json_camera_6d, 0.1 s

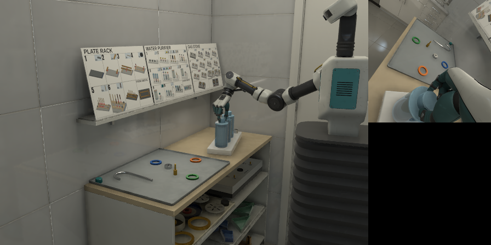R 216 -19 2006, 0 97 24, -69 18 -71, 21, tips 16 22 124, 15 72 125, 7 44 67, -10 40 60, -21 39 54. Base. Camera 654, 0 -97 -24
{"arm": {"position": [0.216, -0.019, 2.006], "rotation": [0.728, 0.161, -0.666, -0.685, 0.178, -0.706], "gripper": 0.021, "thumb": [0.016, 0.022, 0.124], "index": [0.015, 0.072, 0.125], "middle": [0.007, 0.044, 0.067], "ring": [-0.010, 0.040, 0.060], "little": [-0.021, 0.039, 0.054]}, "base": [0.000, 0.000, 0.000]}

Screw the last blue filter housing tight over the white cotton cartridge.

{"arm": {"position": [0.215, -0.019, 2.005], "rotation": [0.548, 0.195, -0.813, -0.836, 0.135, -0.531], "gripper": 0.006, "thumb": [0.016, 0.034, 0.121], "index": [0.017, 0.061, 0.123], "middle": [0.007, 0.044, 0.064], "ring": [-0.010, 0.041, 0.057], "little": [-0.021, 0.040, 0.053]}, "base": [0.000, 0.000, 0.000]}
